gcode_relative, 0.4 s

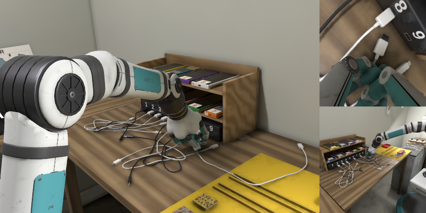R 604 336 12, 47 18 -86, 16 -98 -12, 4, tips 0 -2 139, -21 7 90, 9 13 148, 11 4 117, 10 -8 116. Base. Camera 103 -381 459, 45 83 -34, 86 -50 -7

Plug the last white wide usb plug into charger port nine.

G91 G1 X-4.3 Y-1.6 Z-0.4 A0.0 B0.0 C0.0 S4.4
M100 (thumb) 0.0 -1.5 2.5
M100 (ring) -2.2 -10.3 -10.1
M100 (little) 3.9 8.9 -12.1
